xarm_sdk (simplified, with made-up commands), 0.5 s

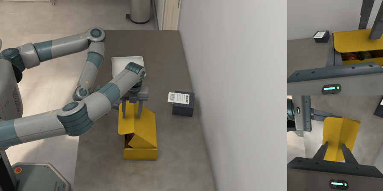R 661 -3 195, -3 0 -100, 100 1 -3, 58. L 656 104 120, 92 3 -39, 4 -100 3, 2. Base. Camera 658 -1040 1316, 4 72 -69, 100 -1 4
right.set_servo_cartesian([660.6, -3.1, 194.8, -178.2, 0.2, 90.5])
right.set_gripper_position(388)
left.set_servo_cartesian([655.7, 104.3, 120.5, 175.4, -67.1, 6.6])
left.set_gripper_position(12)
base.move(0.0, 0.0, 0.0)

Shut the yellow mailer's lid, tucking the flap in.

right.set_servo_cartesian([660.9, -3.2, 189.9, -179.7, 0.1, 90.5])
left.set_servo_cartesian([655.8, 104.6, 120.3, 174.0, -67.5, 8.4])
left.set_gripper_position(198)
